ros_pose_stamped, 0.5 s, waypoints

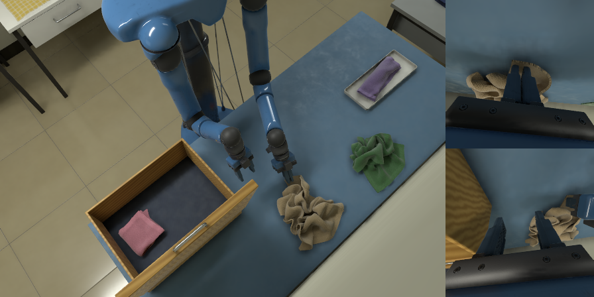R 506 -211 975, 37 0 -93, 1 100 0, 51. L 613 -53 841, 57 -12 -82, 21 98 0, 6. Base. Camera 952 -582 2425, -37 23 -90, 64 76 -7
right_pose: {position: {x: 0.5064, y: -0.2106, z: 0.9748}, orientation: {x: 0.004, y: 0.982, z: -0.001, w: 0.188}}
right_gripper: {position: 0.0508}
left_pose: {position: {x: 0.6127, y: -0.0526, z: 0.8409}, orientation: {x: 0.099, y: 0.948, z: -0.031, w: 0.302}}
left_gripper: {position: 0.0065}
base: {forward: 0.0000, left: 0.0000, turn_left: 0.000}

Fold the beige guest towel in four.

right_pose: {position: {x: 0.5066, y: -0.2105, z: 0.9746}, orientation: {x: 0.004, y: 0.982, z: -0.001, w: 0.188}}
left_pose: {position: {x: 0.5764, y: -0.0374, z: 0.8386}, orientation: {x: 0.122, y: 0.958, z: -0.033, w: 0.256}}
left_gripper: {position: 0.0082}
base: {forward: -0.0001, left: -0.0001, turn_left: 0.000}
